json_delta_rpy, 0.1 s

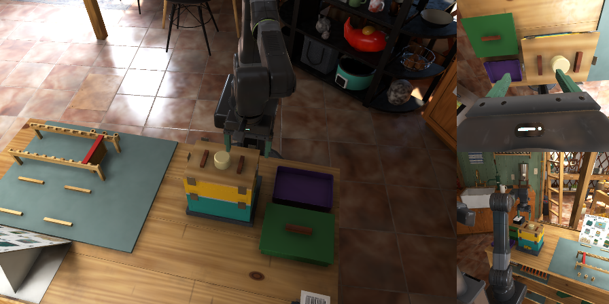R 578 87 1186, 0 1 -100, 0 -100 -1, 96. Base. Camera 1162 173 1893, -62 -15 -77, -22 98 -1

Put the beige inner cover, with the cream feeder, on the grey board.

{"arm": {"position": {"x": -1.7, "y": -4.0, "z": -5.1}}}
